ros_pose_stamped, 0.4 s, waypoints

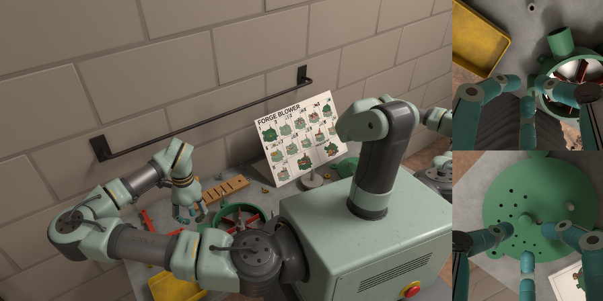R 475 -472 86, 0 1 -100, 83 55 0, 36, tips 0 -26 147, 22 13 147, -22 13 147. L 363 292 199, 0 0 -100, 98 -21 0, 19, tips 0 17 146, 15 -9 147, -15 -9 146. Base. Camera -255 320 876, 78 -20 -59, -32 -94 -10
right_pose: {position: {x: 0.4752, y: -0.4718, z: 0.0864}, orientation: {x: -0.473, y: -0.881, z: -0.003, w: 0.002}}
right_gripper: {position: 0.0355}
right_thumb: {thumb_x: 0.0000, thumb_y: -0.0261, thumb_z: 0.1466}
right_index: {index_x: 0.0222, index_y: 0.0127, index_z: 0.1467}
right_middle: {middle_x: -0.0222, middle_y: 0.0127, middle_z: 0.1467}
left_pose: {position: {x: 0.3628, y: 0.2919, z: 0.1991}, orientation: {x: -0.778, y: -0.628, z: -0.001, w: 0.002}}
left_gripper: {position: 0.0190}
left_thumb: {thumb_x: 0.0000, thumb_y: 0.0175, thumb_z: 0.1463}
left_index: {index_x: 0.0153, index_y: -0.0087, index_z: 0.1468}
left_middle: {middle_x: -0.0151, middle_y: -0.0087, middle_z: 0.1464}
base: {forward: 0.0000, left: 0.0000, turn_left: 0.000}

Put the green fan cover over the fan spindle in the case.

right_pose: {position: {x: 0.4778, y: -0.4749, z: 0.0272}, orientation: {x: -0.487, y: -0.873, z: 0.002, w: 0.000}}
right_gripper: {position: 0.0354}
right_index: {index_x: 0.0224, index_y: 0.0127, index_z: 0.1467}
right_middle: {middle_x: -0.0223, middle_y: 0.0127, middle_z: 0.1467}
left_pose: {position: {x: 0.3629, y: 0.2917, z: 0.1991}, orientation: {x: -0.779, y: -0.627, z: 0.000, w: 0.001}}
left_gripper: {position: 0.0193}
left_thumb: {thumb_x: 0.0000, thumb_y: 0.0177, thumb_z: 0.1461}
left_index: {index_x: 0.0147, index_y: -0.0085, index_z: 0.1460}
left_middle: {middle_x: -0.0150, middle_y: -0.0090, middle_z: 0.1460}
